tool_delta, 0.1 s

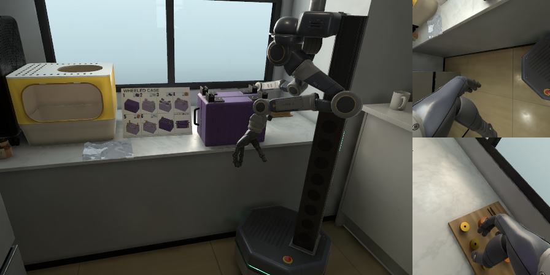R 295 669 1939, 0 100 0, -68 0 73, 42, tips 15 18 125, 24 75 125, 6 75 125, -10 40 66, -22 39 60. L 208 579 1047, 24 86 -45, 79 -44 -43, 96, tips 15 12 123, 21 -106 124, 4 -106 125, -13 -107 122, -28 -104 102. Base. Camera 1392, 1 41 91, 100 -3 0

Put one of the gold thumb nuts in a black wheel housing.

R500500515500500500501t500500500i500500500m500500500r500500501l500500500 L500500500500500500500 B500500500
